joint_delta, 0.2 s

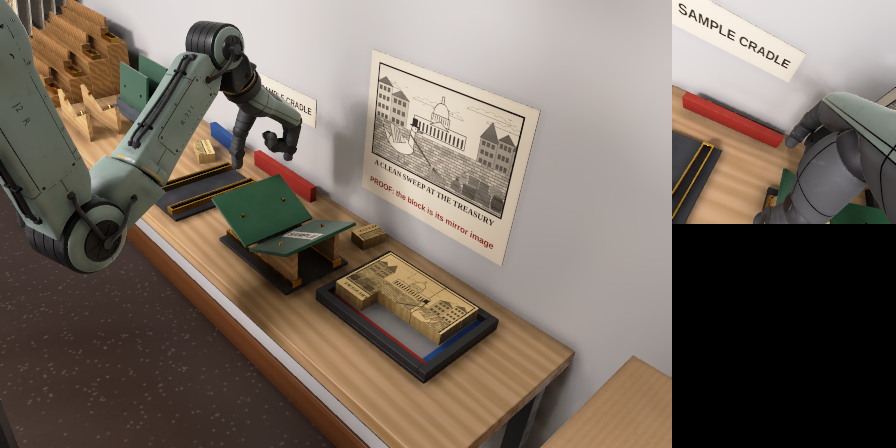R joints 12 8 119 -8 -95 25, 573 -107 132, 1 15 -99, 79 -61 -8, 59, tips 19 3 149, 19 109 150, 8 52 89, -13 49 79. Torso joints 612. Base. Camera -346 -540 646, 80 25 -55, 32 -95 5

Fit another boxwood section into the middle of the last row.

R456526447554556391501t500500500i500500500m500500499r500500500 B500500500
